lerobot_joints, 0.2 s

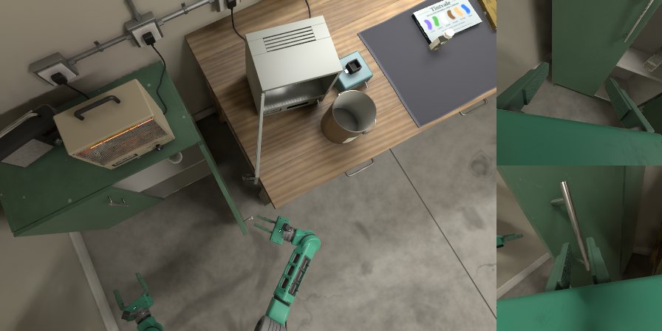R joints 62 -23 32 71 126 -119 120, 368 -414 221, 81 58 -5, 58 -81 0, 26. L joints -14 -21 -24 120 90 22 84, 433 207 145, 96 9 -28, 10 -100 0, 104. Torso joints 266. Base. Camera 399 -392 1435, 15 -10 -98, -53 -85 0
{"right_j1.pos": 61.6, "right_j2.pos": -22.9, "right_j3.pos": 31.6, "right_j4.pos": 71.3, "right_j5.pos": 126.4, "right_j6.pos": -119.3, "right_j7.pos": 120.1, "right_grip.pos": 25, "left_j1.pos": -14.3, "left_j2.pos": -21.2, "left_j3.pos": -23.5, "left_j4.pos": 119.7, "left_j5.pos": 90.3, "left_j6.pos": 22.1, "left_j7.pos": 83.8, "left_grip.pos": 100, "t1.pos": 265.7, "forward.pos": 0.0, "left.pos": 0.0, "turn_left.pos": 0.0}

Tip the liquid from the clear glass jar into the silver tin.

{"right_j1.pos": 66.3, "right_j2.pos": -22.1, "right_j3.pos": 32.3, "right_j4.pos": 70.0, "right_j5.pos": 130.0, "right_j6.pos": -126.9, "right_j7.pos": 124.4, "right_grip.pos": 25, "left_j1.pos": -14.2, "left_j2.pos": -21.2, "left_j3.pos": -23.5, "left_j4.pos": 119.7, "left_j5.pos": 90.3, "left_j6.pos": 22.1, "left_j7.pos": 83.8, "left_grip.pos": 100, "t1.pos": 265.7, "forward.pos": 0.0, "left.pos": 0.0, "turn_left.pos": 0.0}
